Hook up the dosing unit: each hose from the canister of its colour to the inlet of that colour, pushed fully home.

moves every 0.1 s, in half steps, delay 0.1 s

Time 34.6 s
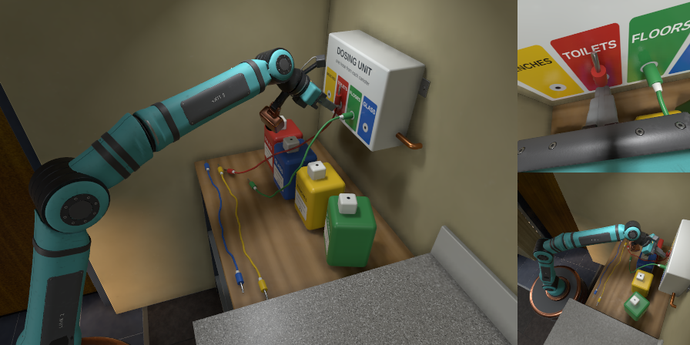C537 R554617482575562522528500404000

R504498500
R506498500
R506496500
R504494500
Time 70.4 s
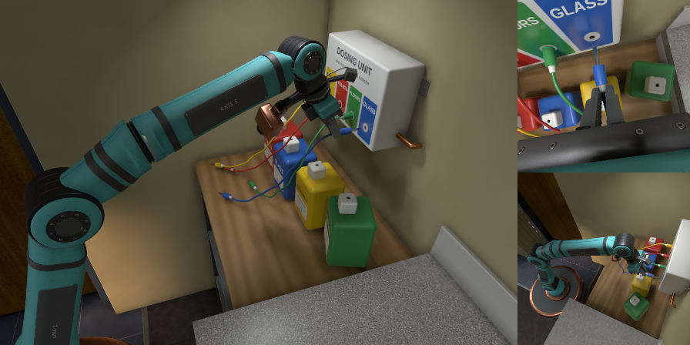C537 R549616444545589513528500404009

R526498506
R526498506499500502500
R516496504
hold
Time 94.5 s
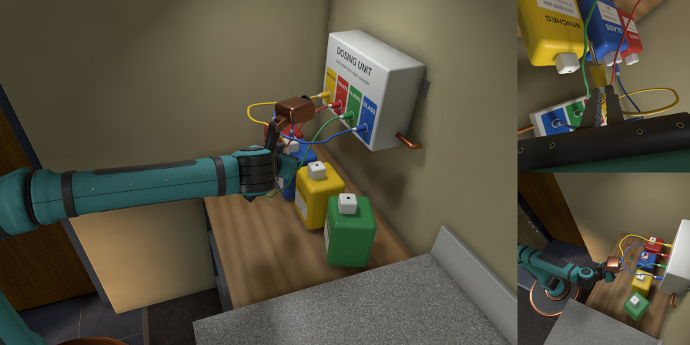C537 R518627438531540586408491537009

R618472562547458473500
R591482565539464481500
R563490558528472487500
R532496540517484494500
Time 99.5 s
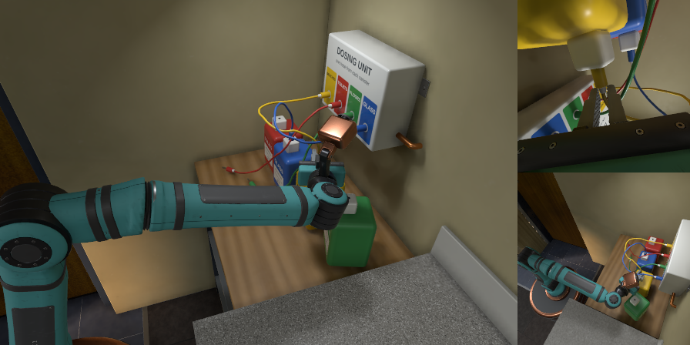C537 R540635451509509599400500509023

hold
R496494499500500500500
hold
hold
R494494466
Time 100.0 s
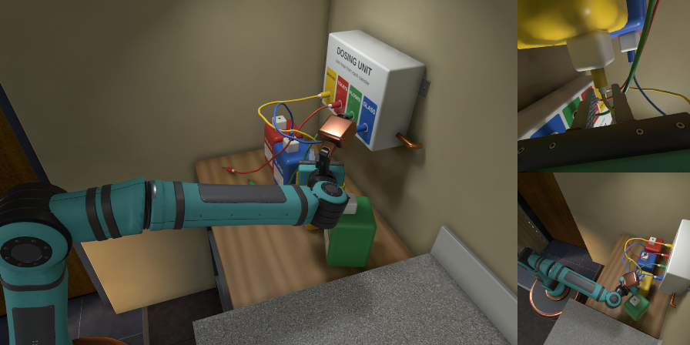C537 R540635451509509599400500509025

R490490430
R486486392
R484486374
R481492386497502501500
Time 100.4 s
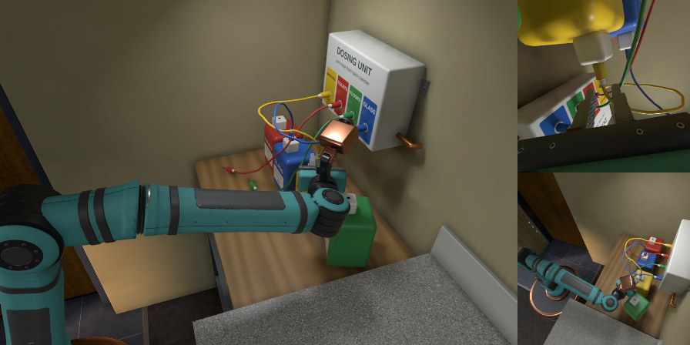C537 R539634442509509599400500509025

R477498408491506501500
R458514435477516504500
R441530454464526505500
R418544469451534509500
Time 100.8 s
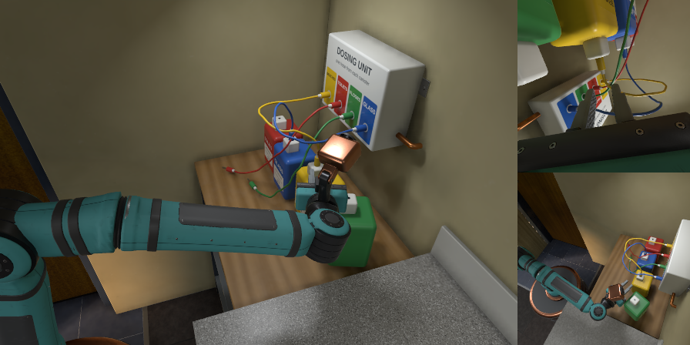C537 R536634425512513598401499513025

R406556477443540515500
R401562486439544520500
R398564491439546524500
R402560499443544525500
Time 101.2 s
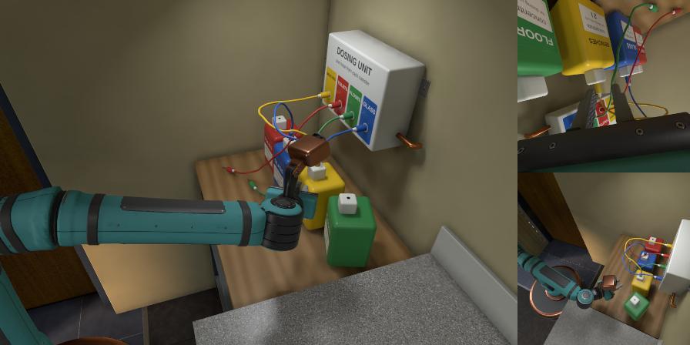C537 R522643421529542586406498533025

R406556505448542525500
R413554514453538527500
R416550524458538527500
R422550537461540528500
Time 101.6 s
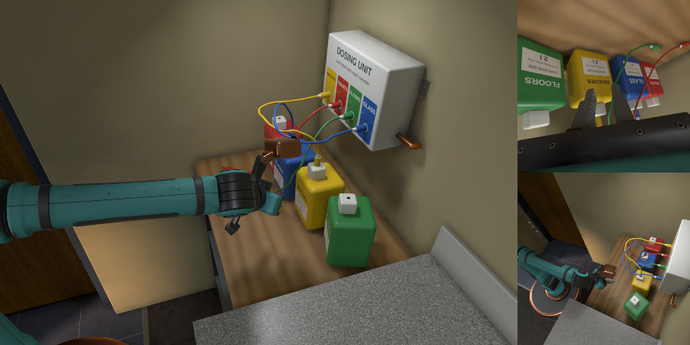C537 R506653422538570561416498555025

R424550548463542529500
R431548563467546530500
R437548581471548530500
R446546603476554529500
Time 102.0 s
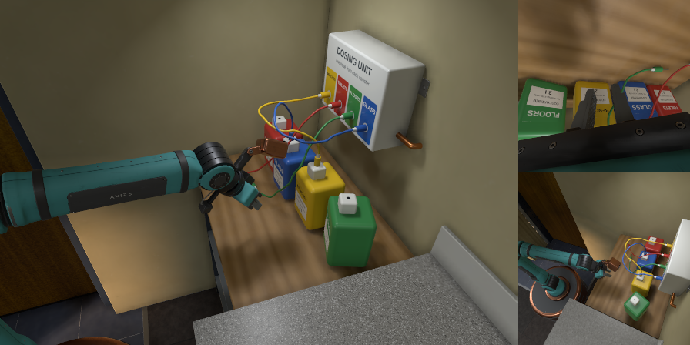C537 R494662429536586536431499572025

R454544620481560527500
R463540631486566525500
R469536638491570522500
R473534637494574521500
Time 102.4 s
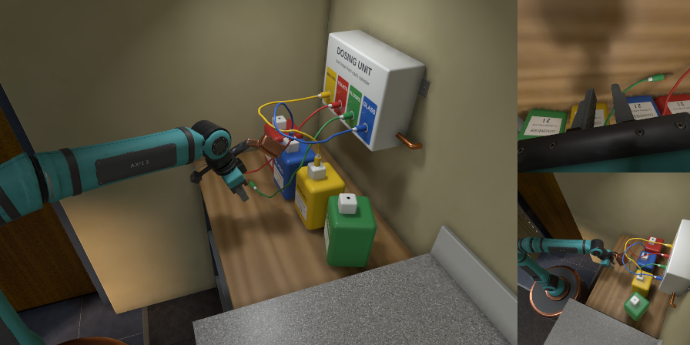C537 R486669447530595514458500591025

R476532636496576522500
R475532632498576521500
R475530627500576522500
R474528623503576520500
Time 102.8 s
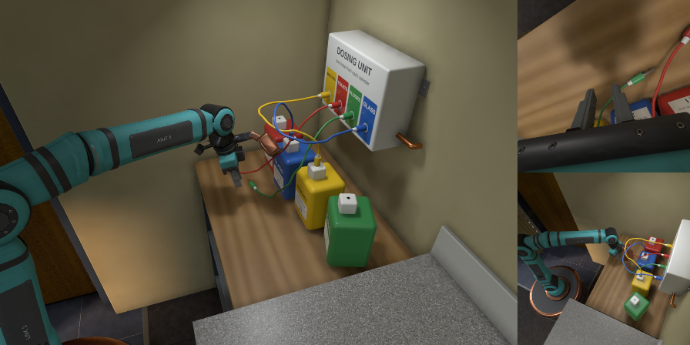C537 R483674467522598502494500600025

R473528620507576522500
R471528620509576521500
R470528617510574519500
R472526607511566517500
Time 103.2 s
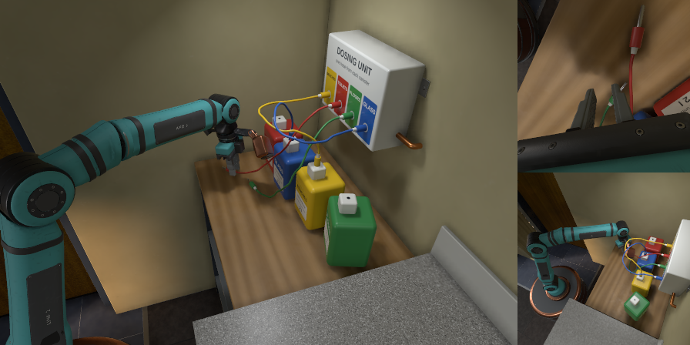C537 R478679488510599496537500593025

R477522590510554514500
R484512558507536509500
hold
hold
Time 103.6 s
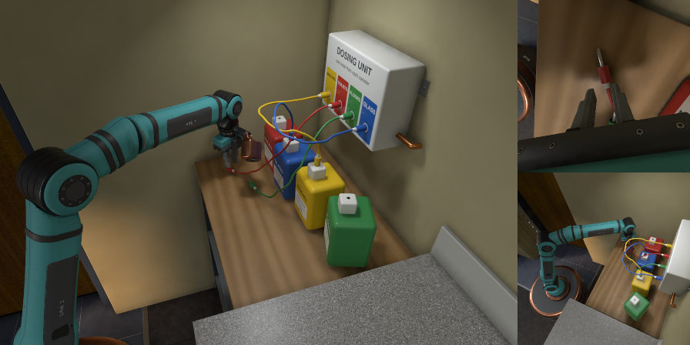C537 R474684506500600500569500572025

hold
R501498498502500501500
hold
hold
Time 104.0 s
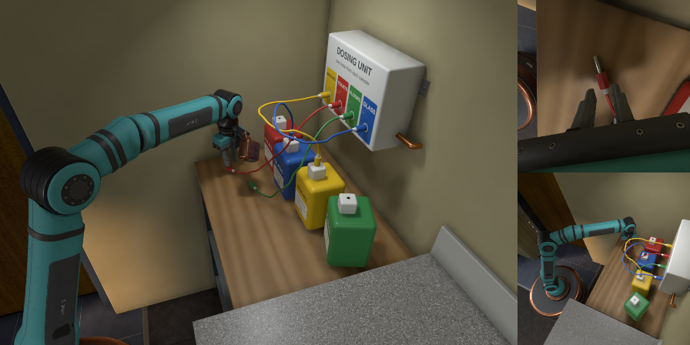C537 R473684508499600501571500570025

R509512488492492493500
R519528479485486484500
R521540478485486484500
R518540481490490488500
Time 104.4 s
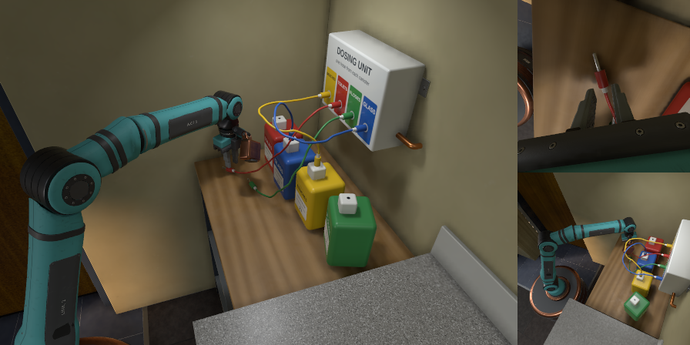C537 R475687506502600498569500573025

R509526486
R503514493497498497500
hold
hold
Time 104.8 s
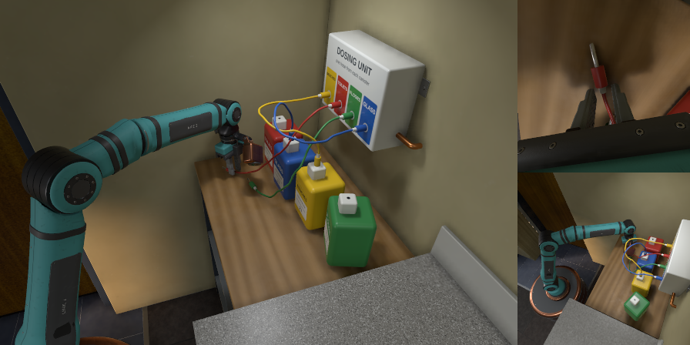C537 R477692504508599493566500576025

hold
R501496498500500500475
hold
hold
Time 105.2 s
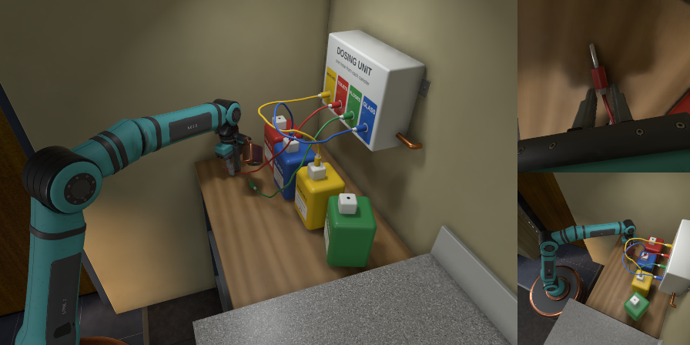C537 R477692504508599493566500576012

hold
hold
R499494497498500495500
R499492497495500492500
R498492499495500492500
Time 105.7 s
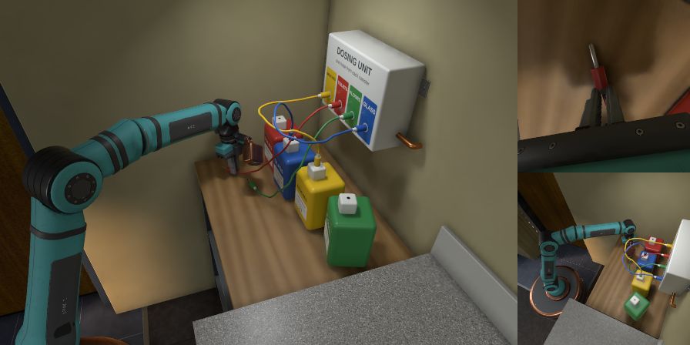C537 R477692504508599493566500576009

hold
R499496497
hold
hold
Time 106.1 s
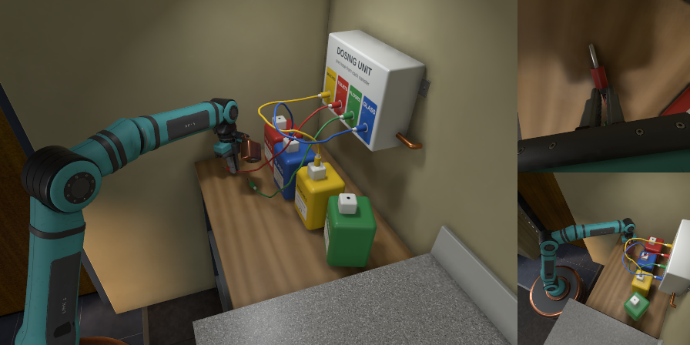C537 R477692505512599490566499576009

hold
hold
R500498496
R500498494
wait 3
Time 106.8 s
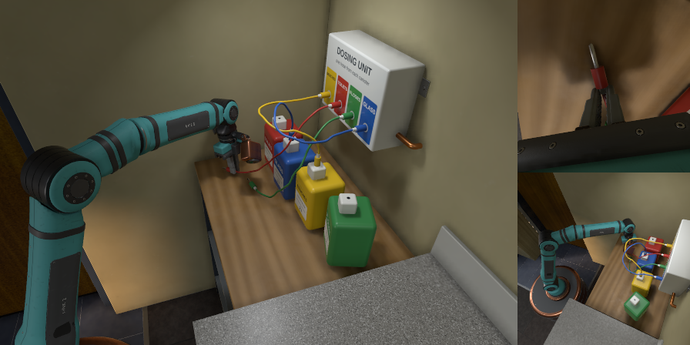C537 R477692504512599490566499576009

R498468493493496495500
R499436485488490487500
R512402475478478472500
R527382468471468459500
R544370468466462449500
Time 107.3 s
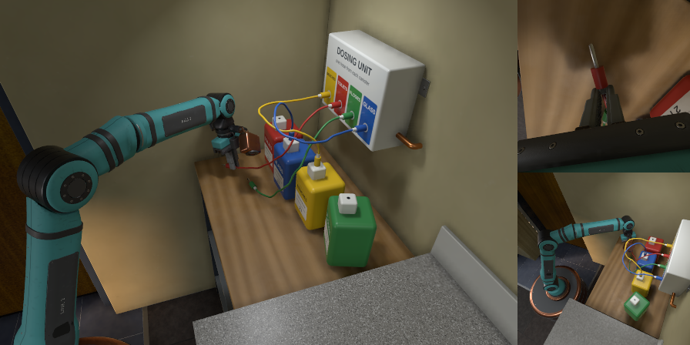C537 R477684502519597485562500579009

R554362471466458442500
R562354477470456437500
R566346484474456434500
R572342496477456431500
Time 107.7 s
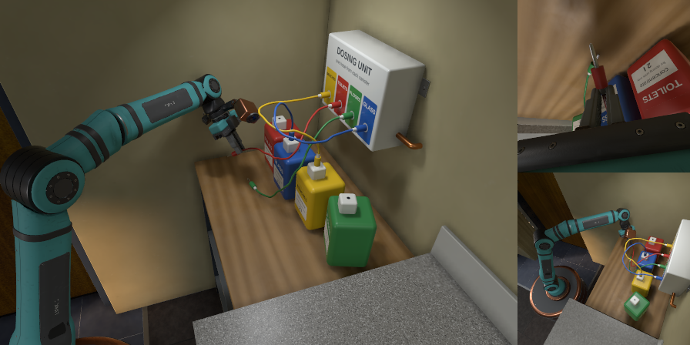C537 R486663498550583477542500591009

R578342508481456431500
R586346527484456430500
R592354544489458427500
R599380566493460429500
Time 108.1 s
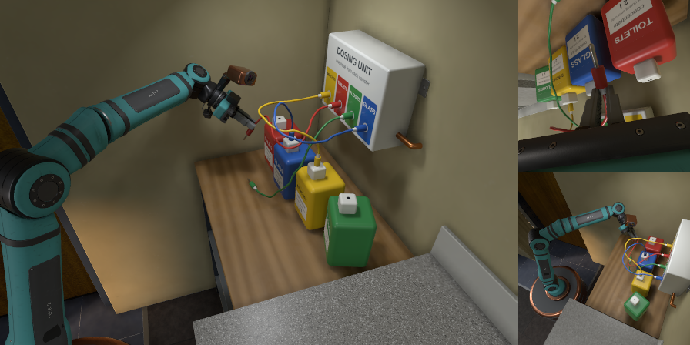C537 R498638499582556485519500598009

R602412582498466433500
R588460583499474446500
R569500571500482460500
R540512545
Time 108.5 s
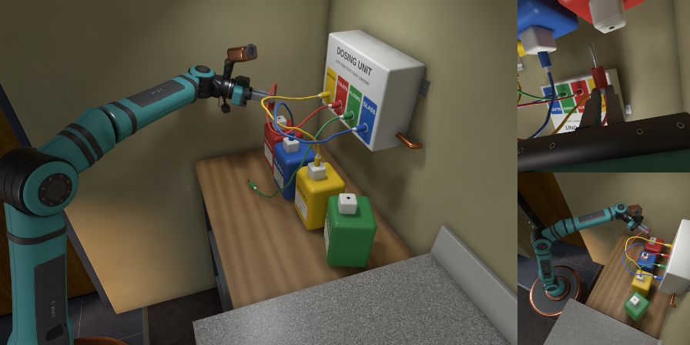C537 R514622511598522501500499600009

R519510522501494487500
hold
hold
hold
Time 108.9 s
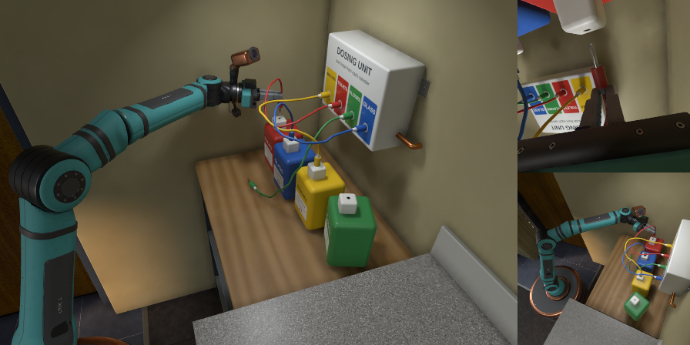C537 R519624517599511505495499600009

hold
hold
R499508497
R499518497
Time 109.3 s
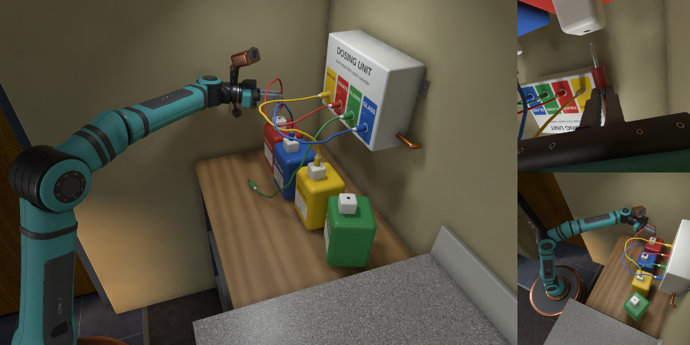C537 R519624517599511505495500600009

R499526497
R499526497
R499516497
R499508497
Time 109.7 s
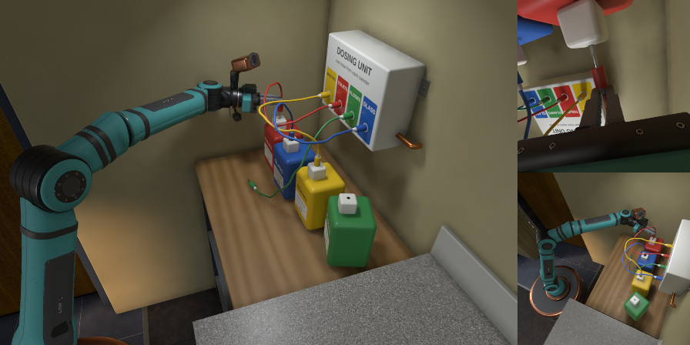C537 R519628517599511505495500600009

hold
hold
hold
R500506496
R500514496
